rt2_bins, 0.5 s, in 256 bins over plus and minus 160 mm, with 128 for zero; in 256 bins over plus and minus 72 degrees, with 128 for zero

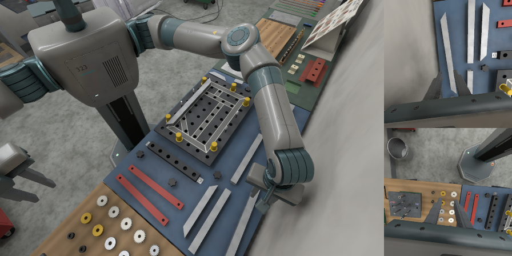R 425 -316 256, 0 1 -100, -24 97 1, 38. L 798 192 135, 7 3 -100, -92 -38 -7, 36. Base. Camera 771 -50 755, -44 30 -85, 60 80 -2

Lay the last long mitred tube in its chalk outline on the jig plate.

0 128 128 128 128 128 128 180 137 102 65 128 129 128 184 128 128 128
